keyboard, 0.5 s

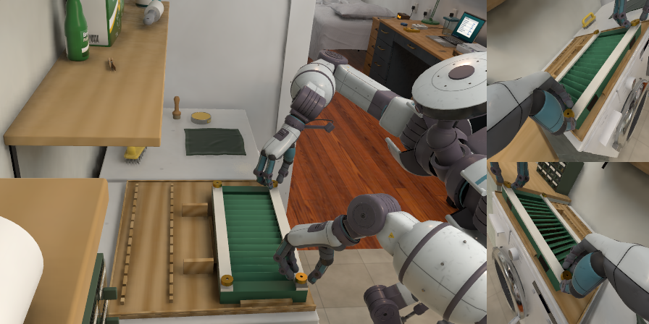R 145 741 1253, -3 100 -1, -79 -3 -61, 28, tips 21 34 153, 33 82 154, 9 82 154. L 188 739 844, -3 100 2, 92 3 -39, 26, tips 23 -34 153, 33 -79 153, 9 -82 154. Base. Camera 825, 3 48 88, 100 -7 0

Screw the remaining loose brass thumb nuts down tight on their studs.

R> d1 f1 q38 index 0 1 0 middle 0 1 0 L> w1 q35 z4 thumb -1 2 0 index 0 -3 1
